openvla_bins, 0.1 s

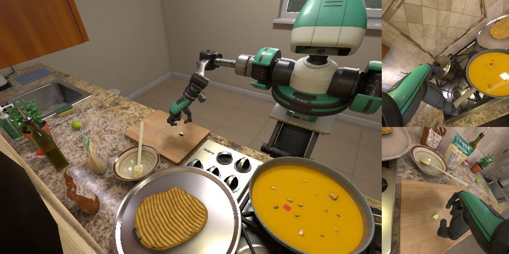R -46 -10 933, 9 78 62, -97 21 -13, 18, tips 17 24 107, 17 70 108, 6 44 74, -10 40 66, -21 39 60. L 501 -3 352, 8 78 62, 61 -54 59, 96, tips 15 12 123, 21 -106 124, 4 -106 125, -13 -107 122, -28 -104 102. Camera 644, -8 -78 -62

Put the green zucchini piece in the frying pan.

128 132 132 128 128 128 48 128 128 128 128 128 128 128 128 128 128 128 128 128 128 128 128 128 128 128 128 128 255 128 128 128 128 128 128 128 128 128 128 128 128 128 128 128
